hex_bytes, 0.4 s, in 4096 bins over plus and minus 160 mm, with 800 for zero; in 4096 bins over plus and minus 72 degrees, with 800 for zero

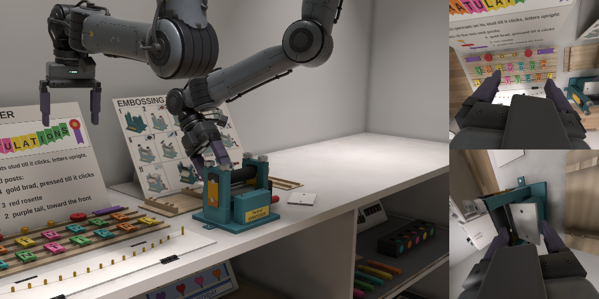R -18 308 1239, 43 79 -44, -55 62 56, 71. L -337 160 1119, -7 99 7, 88 3 46, 94. Base. Camera 413, 0 20 98, 100 -1 0

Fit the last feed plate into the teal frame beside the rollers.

7F97EE4B162F7F7808268800800800800800800000800800800
